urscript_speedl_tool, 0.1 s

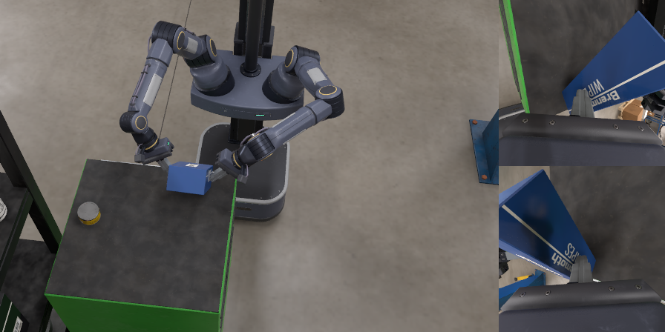R -178 1585 1032, 49 83 -26, -87 49 -4, 0. L -34 1588 1014, -66 75 -5, -75 -65 16, 0. Camera 1693, 5 83 56, 100 -6 0

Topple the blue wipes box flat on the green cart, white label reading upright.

speedl(in_tool([0.073, 0.028, 0.054, 0.00, 0.37, -0.27]), a=5) # right
rq_move(252) # right
speedl(in_tool([0.087, -0.027, 0.036, 0.03, 0.28, 0.26]), a=5) # left
rq_move(255) # left
